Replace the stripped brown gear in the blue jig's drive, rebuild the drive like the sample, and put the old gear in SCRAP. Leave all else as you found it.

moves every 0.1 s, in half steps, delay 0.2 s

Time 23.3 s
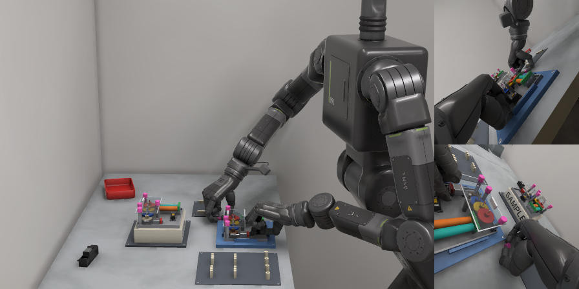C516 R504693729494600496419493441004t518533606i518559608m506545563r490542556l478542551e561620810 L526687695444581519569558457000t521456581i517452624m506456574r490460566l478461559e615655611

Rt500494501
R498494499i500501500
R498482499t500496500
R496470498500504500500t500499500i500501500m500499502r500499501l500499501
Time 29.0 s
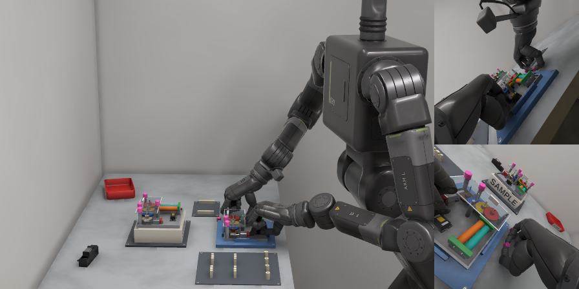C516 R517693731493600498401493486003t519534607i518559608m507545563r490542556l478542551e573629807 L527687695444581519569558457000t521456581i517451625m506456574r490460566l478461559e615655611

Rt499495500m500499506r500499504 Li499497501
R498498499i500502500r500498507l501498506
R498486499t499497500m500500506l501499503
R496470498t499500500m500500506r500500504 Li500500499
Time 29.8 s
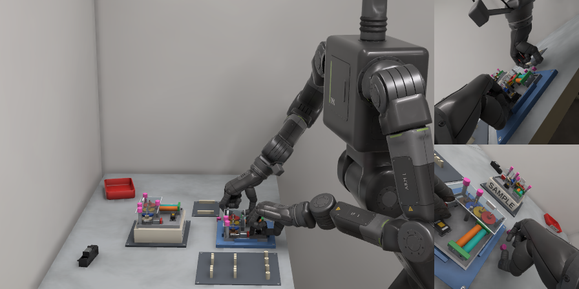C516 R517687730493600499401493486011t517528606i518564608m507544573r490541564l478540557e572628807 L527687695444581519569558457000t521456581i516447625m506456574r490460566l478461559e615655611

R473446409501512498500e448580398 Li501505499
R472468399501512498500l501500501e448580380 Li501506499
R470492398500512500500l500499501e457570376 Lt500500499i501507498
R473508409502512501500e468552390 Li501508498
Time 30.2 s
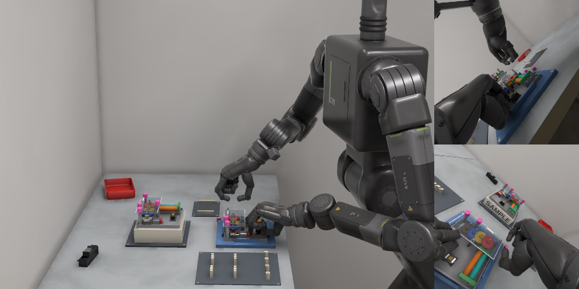C516 R513673718493600499400493493009t517530606i518564608m507544574r490541566l479540558e564638795 L527687695444581519569558457000t521456581i516445626m506456574r490460566l478461559e615655611

R480522435500510500500
R487526464500508500500 Li501509498
R493518487
R497508496
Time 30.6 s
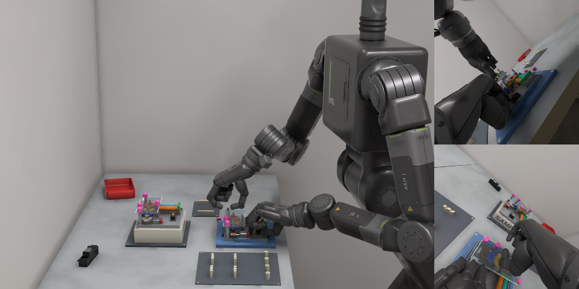C516 R508674700493600500400493502009t517530606i518564608m507544574r490540566l478539559e557649773 L527687695444580519569558457000t521456580i516446626m506456574r490460566l478461559e615655611

Li501509497
Li502510497
Li502511497
R497506501 Li502511496
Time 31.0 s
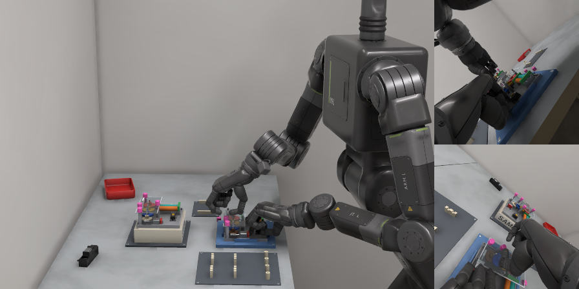C516 R508676699493600501400493503009t517530606i518564608m507544574r490540566l478539559e557650771 L527687695444581519569558457000t521456580i516446626m506456574r490460566l478461559e615655611

R497516501 Li502513495
R497522501
R498518499i499499500 Li502514495
R497510501t500505500i500495500
R496506500
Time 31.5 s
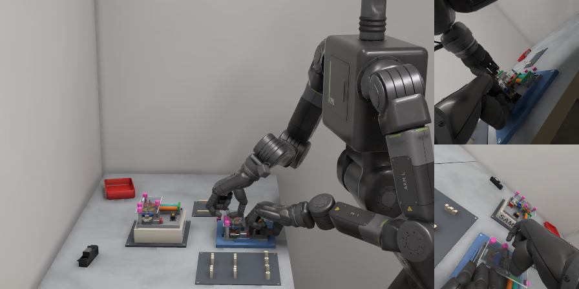C516 R508679699493600500400493503009t517530606i518564608m507544574r490541566l478539559e558650772 L526687695444580519569558457000t521456580i516447626m506456574r490460566l478461559e615655611

Ri501494500 Li503515495
Rt500498500i501494500 Li503516494
Ri500499499 Li503518493
Rt501507496i501492494m500500499r500500499l501500499 Li502517493
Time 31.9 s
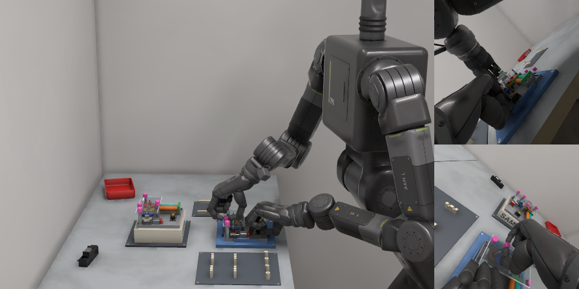C516 R508680699493600500400493503003t517534606i518559608m507544574r490541566l478539559e559650772 L526687695444580519569558457000t521456580i516448626m506456574r490460566l478461559e615655611

R500500500t502517490i503486489m500500497r500500497l501500497
R500498500t503522487i504482487
R498494499m500500497r500500497 Li502517493
R498492499t503522486i504480486m500500497r500500497l501501497
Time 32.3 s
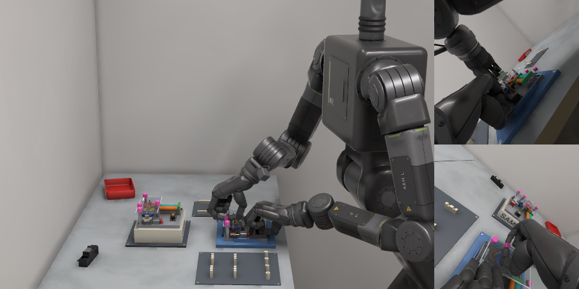C516 R508680699493600500400493503002t517533606i519557607m507544573r490540565l479539558e559650772 L526687695444580519569558457000t521456580i518450625m506456574r490460566l478461559e615655612

R498490499t503522486i504479486m500500497 Li503518492
R498488499m500500497r500500497 Li502517493
R497490501m500500497r500501497l500500498
R497490501 Li504518492
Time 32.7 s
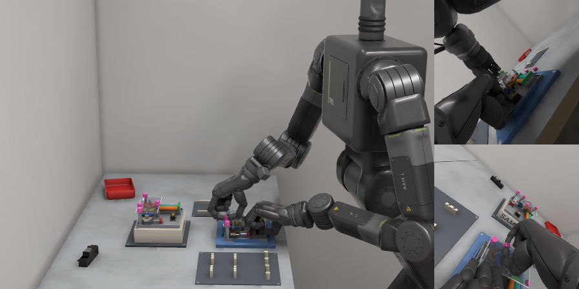C516 R508680699493600501400493503001t517534606i519557608m507544569r490540561l479540555e559651772 L526687695444580519569558457000t521456580i518450625m506456574r490460566l478461559e615655611

R496490498i504479484m500500497r500501497l500500498
hold
hold
Rm500501498r500501499l500501499 Li504519492
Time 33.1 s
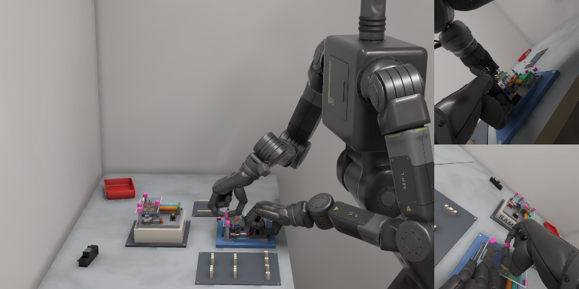C516 R508677699493600500400493503001t517534607i519557609m507544565r490541558l479540553e558650771 L526687696444580519569558457000t521456580i517451625m506456574r490460566l478461559e614655612

hold
R501498503
R509490516500498500500 Li504517493
R522484535500496500500
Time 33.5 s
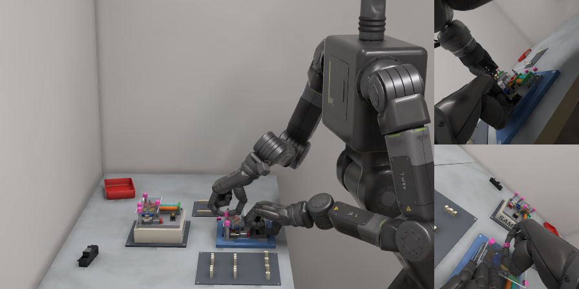C516 R508677699493600500400493503002t517534607i519557609m507545563r490542556l478541551e558650771 L525687696444580519569558457000t521456580i517452624m506456574r490460566l478461559e614655612

R542488563500496500500
R558498583501494498500e548458602
R564516593501494498500e557440618
R562532592500494500500e560426618 Li503516493
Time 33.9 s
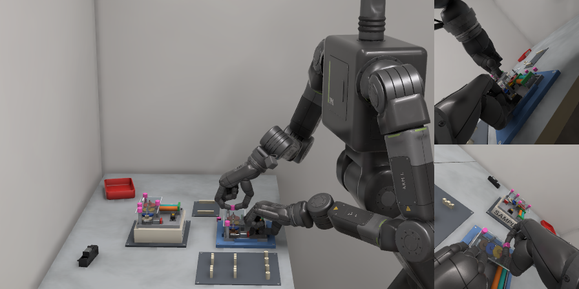C516 R514675707493600500400493501002t517534607i519557609m507545563r490542556l478541551e562648779 L525687696444580519569558457000t521456580i517452624m506456574r490460566l478461559e614655612

R556554582500494500500
R546568567501494498500
R529570543501494498500 Li504517492
R512558520t502516491i502485490r500501499l500501500 Li504518492
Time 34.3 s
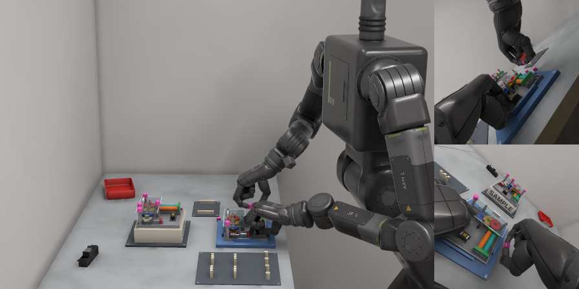C516 R527682725493600500400493496002t517534607i519557609m507545563r490542556l478541551e573635801 L526687695444580519569558457000t521456580i517451625m506456574r490460566l478461559e614655612

R502538505t501505498i501495498r500501500l500501500 Li504519491
R498518499t500499500i499500500r500499500l500499500
R496506498t500498500i499502500r500499500l500499500
Rt500498500i499502500
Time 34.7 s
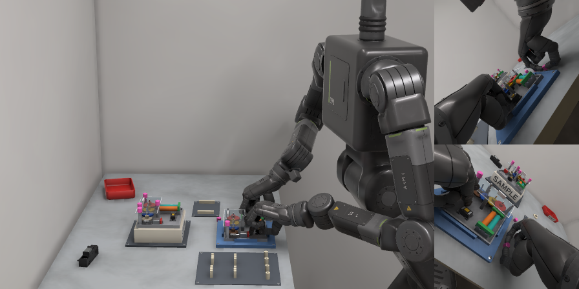C516 R530693729493600500400493494002t517534607i520557609m507545563r490543556l478542551e578630806 L526687695444580519569558457000t521456580i517451625m506456574r490460566l478461559e614655611

Rt500497500i500503499 Li504520491
Rt500495500i499506499m500499502r500500502l501500501
Rt500495500m500499506r500501504l501498503
Rt500496500i499503500m500498507r500499505l501499505 Li504519491
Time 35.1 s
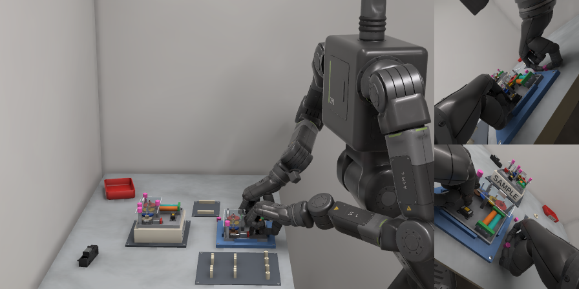C516 R529693729493600500400493494006t517532606i519560608m507545563r490542556l478541551e578631806 L526687695444580519569559457000t521456580i517451625m506456574r490460566l478461559e614655612

R499500497m500499507 Li504519491
R500500496m499500506r500497504l500500502 Li504518491
Rt500499501r500498503l500500502 Li504519491
R499498497r500499503
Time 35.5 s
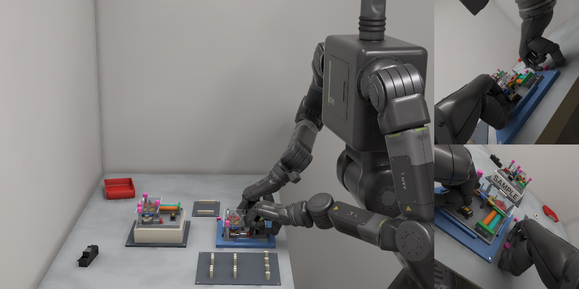C516 R529693729493600500400493495011t517527606i518564608m507543571r490541561l479539556e578631806 L526687696444580519569558457000t521456580i517452625m506456574r490460566l478461559e614655612

Rt500500501m500500501l500500502
R498500499l500500502 Li504520490
Rt500501500r500501501
R498492499
R496480498t500501500l501500501 Li505521490
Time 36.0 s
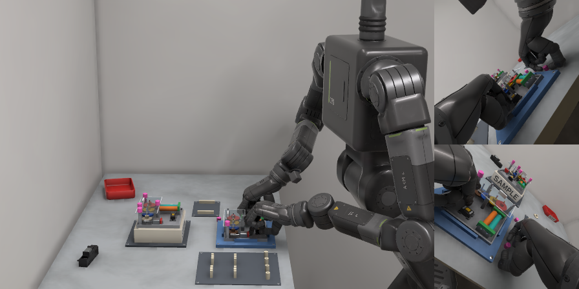C516 R530693729493600500400493494011t517527607i518564608m506543574r490539565l478539558e578631805 L526687695443580519569559457000t521456580i517451625m506456574r490460566l478461559e614655612

R494458494t500502500 Li505521489
R491438486500498500500e480494503
R481426467500496500500
R468426445500496500500 Li505521490
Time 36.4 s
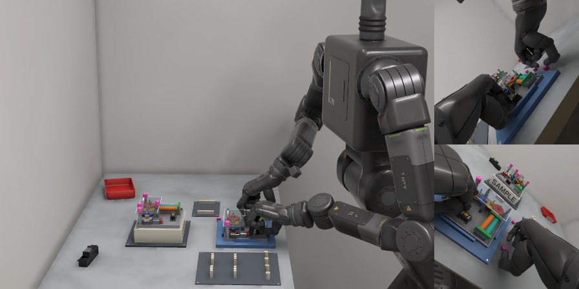C516 R529687728493600500400493494010t517529607i518564608m506543574r491540566l479539559e578630806 L526687696443580519569559457000t521456580i517451625m506456574r490460566l478461559e614655612

R457436423500496500500
R452454411501494498500
R448470405501494498500 Li505522489
R448484402500494500500e438550395
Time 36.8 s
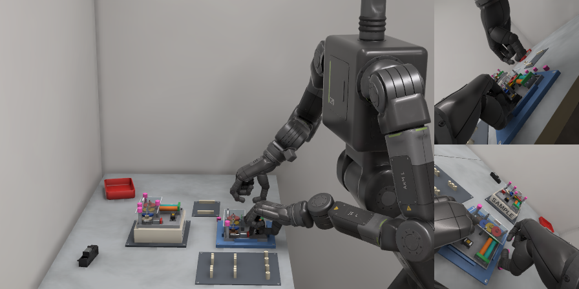C516 R523674717493600499401493492009t517530607i518564608m506543574r491540566l479539559e570637798 L526687696443580519569559457000t521456580i517451625m506456574r490460566l478461559e614655612

R449498403e444538400
R452510411500496500500
R460520429500496500500
R472528454500496500500
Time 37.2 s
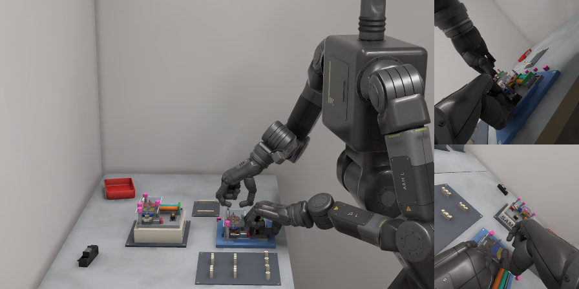C516 R513672698493600499401493488009t517530607i518564608m506543574r491540566l479539559e558648778 L526687696444580519569559457000t521456580i517451625m506456574r490460566l478461559e614655612

R487524477
Li505523488
hold
hold
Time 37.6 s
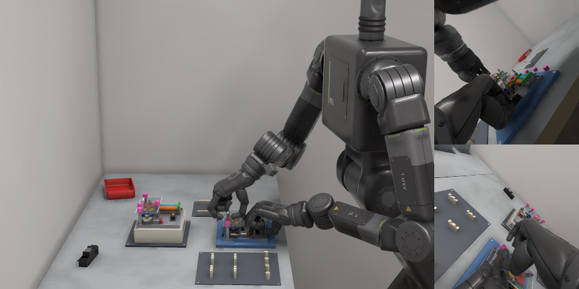C516 R509676690493600500401493486009t517530607i518564608m506543574r491540566l479539559e554650768 L526687696444580519569559457000t521456580i517451625m506456574r490460566l478461559e614655612

hold
R497502501
R497510501
R497520501498498499500
R498520499
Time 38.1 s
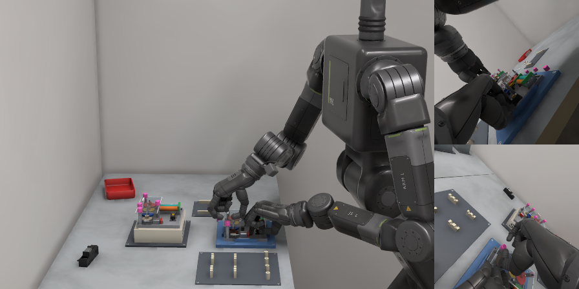C516 R509676690493600499401493486009t517530607i518564608m506543574r491540566l479539559e555650768 L525687696443580519569559457000t521456580i517452625m506456574r490460566l478461559e614655612

R498516499500500500500t500502500i500497500
R498510499t500504500i500495500
Ri501495500 Li505523488
Ri501494500
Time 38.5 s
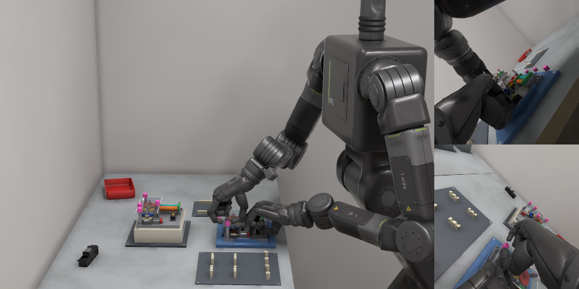C516 R509680690493600499401493486008t517530607i518564608m506543574r491540566l479539559e556650769 L525687696443580519569559457000t521456580i517452625m506456574r490460566l478461559e615655612

Rt501502500i501494500
Rt500497500i500497500
Rt501506496i501492495m500500499r499500499l500500499
R498500499t502515491i503486489m500500497r500500497l500500497
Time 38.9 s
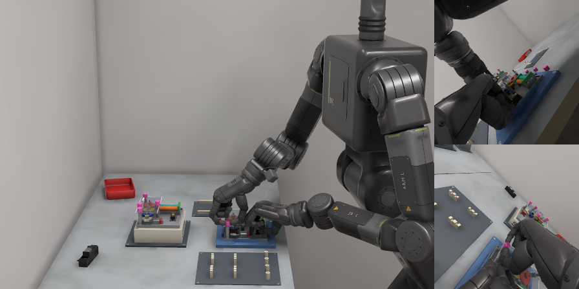C516 R509680690493600499401493486002t517534607i519558609m506543574r491540566l479539559e556651769 L525687696443580519569559457000t521456580i517452625m506456574r490460566l478461559e614655612

R498496499t503521487i505480485
R498494499m500500497r500500497
R499492497t502521487i505478484m500500497r500500497l501501498
R499488497m500500497l501501498
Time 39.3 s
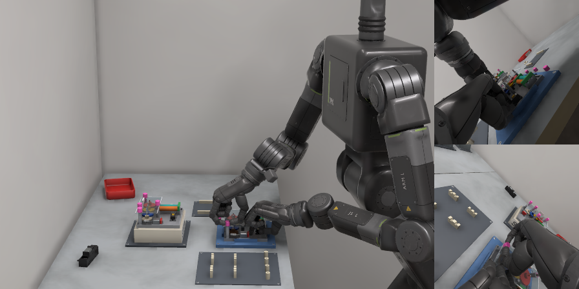C516 R509680690493600499401493486001t518535606i518557608m506543571r491540563l479539557e556651769 L525687696443580519569559457000t521456580i517452625m506456574r490460566l478461559e614655612

R499486497t502521486m500500497r500500497l500501498
R498488499m500500497r500500497l500500498
R496490498
R496492498m500500497r500501498l500501498
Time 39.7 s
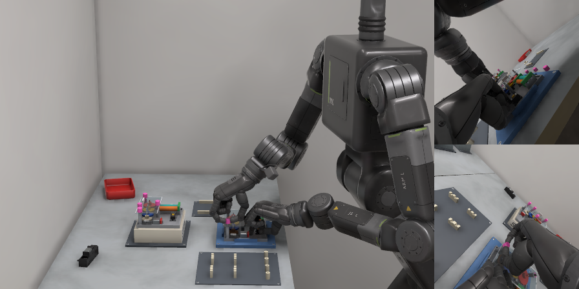C516 R509678690493600499401493486000t518535606i518557609m506543567r491540560l479540554e556651769 L525687696443580519569559457000t521456580i517452625m506456574r490460566l478461559e614655612

hold
hold
Rm500501499r499501499l500501498
Li505524488
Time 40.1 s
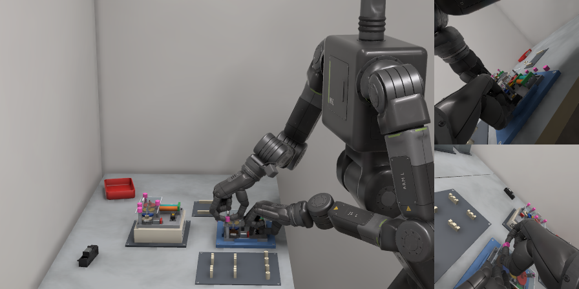C516 R509677690493600499401493486000t518535606i518557609m506543564r491541558l479541552e555650768 L525687696443580519569559457000t521456580i517452625m506456574r490460566l478461559e614655612

hold
R496500503i505478483m500501499r500501499 L504528493
R490498515 L505512491i505522489
R482494534e495484536 L506492492
R468496560500502500500e495472561 L504476493i505521488
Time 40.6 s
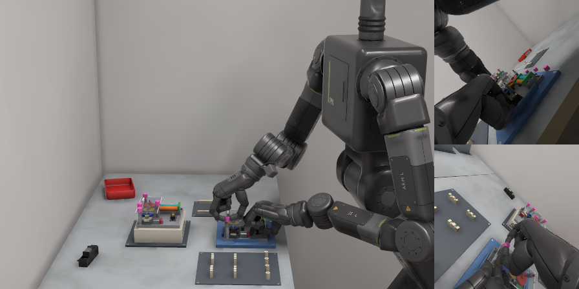C516 R509677690493600499401493486001t518535606i518557609m506545563r490542556l478542551e555650768 L525687696444580519569558457000t521456580i518454624m506456574r490460566l478461559e614655612

R460498581 L505460496t500499500i504515491
R451506596 L511444483i500502499e494492469
R449514600500502500500 L521436464i499494504e501484451
R450522598 L527436435i498487506e513468428
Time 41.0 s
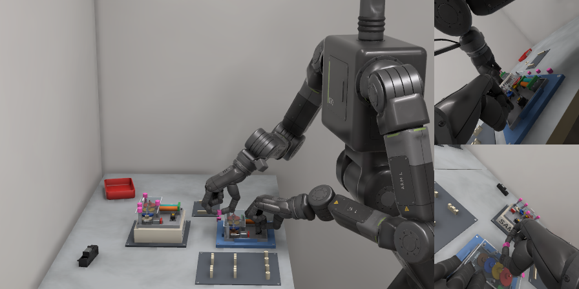C516 R502676703493600499401493487001t519535606i518557609m506545562r490542556l478542550e555646779 L527681694445582517570556456000t521458581i520468617m506456574r490460566l478461559e613655609

R453530593500502500500 L530444414i498492503e524454411
R457542586500502500500 L528456395i499498501e529436398
R462552573 L523470392i499496502e530426396
R474554550500502500500 L517480391i500498501e527416401
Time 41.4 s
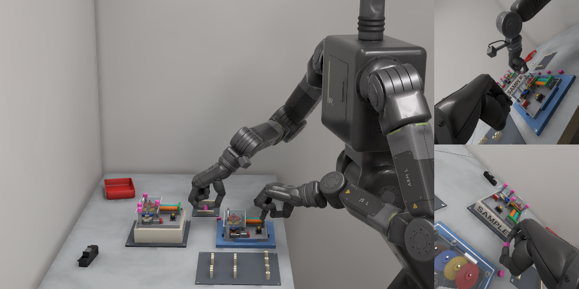C516 R493681722493600499401493488001t519535606i518557609m506545562r490542556l478542550e557636795 L532669681445582517570556456000t521457581i518456623m506456574r490460566l478461559e615649596

R484548526500502500500t501516491i504482488r500501500 L510488399i499498501
R494534508t500506497i501493496 L504494420i499498501
R497520501t500499500i500501500r500499500 L499498445
Rt500498500r500499500 L499500472
